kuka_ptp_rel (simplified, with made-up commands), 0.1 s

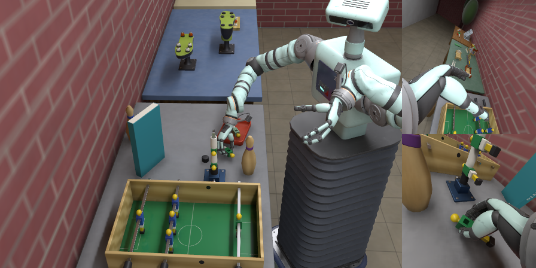R joints 30 53 -49 110 59 -53 61, 431 -141 30, -11 34 -93, 96 30 -1, 18, tips 13 24 104, 20 55 105, 5 55 105. L joints -4 107 43 123 -140 89 -50, 441 385 534, 91 -33 -27, -25 -93 29, 81, tips 13 10 103, 18 -89 104, 3 -89 105. Torso joints 339. Base. Camera 958 1154 1185, -24 -76 -60, -95 32 -3

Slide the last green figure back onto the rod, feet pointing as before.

R: PTP_REL {A1 1.42, A2 0.87, A3 0.93, A4 2.08, A5 2.00, A6 -2.96, A7 3.35}
R: GRIP(3.0)
